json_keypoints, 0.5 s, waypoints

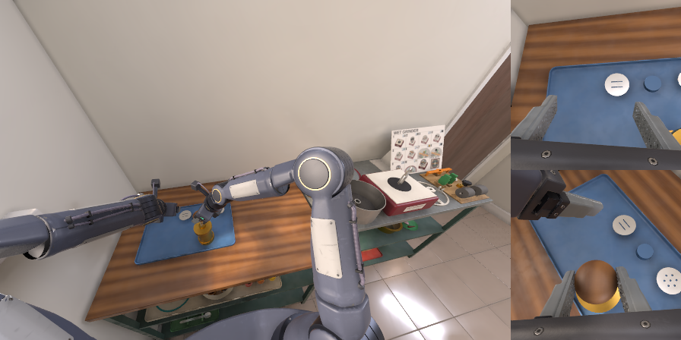R 504 115 184, 30 55 -78, 88 -48 0, 46. L 556 247 193, 63 12 -76, -6 -98 -21, 88. Base. Camera 56 -17 755, 75 -17 -64, -21 -98 0
{"right": {"points": [468.8, 49.5, 277.4, 475.4, 130.9, 183.5, 533.3, 99.5, 183.5]}, "left": {"points": [479.5, 232.4, 284.6, 552.0, 194.1, 181.6, 559.0, 299.7, 204.1]}, "base": [0.0, 0.0, 0.000]}

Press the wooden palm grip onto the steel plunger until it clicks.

{"right": {"points": [468.6, 49.5, 256.0, 480.5, 128.1, 162.2, 527.7, 102.5, 162.1]}, "left": {"points": [479.6, 232.2, 284.6, 552.1, 193.8, 181.6, 559.1, 299.5, 204.1]}, "base": [-0.1, 0.1, 0.000]}
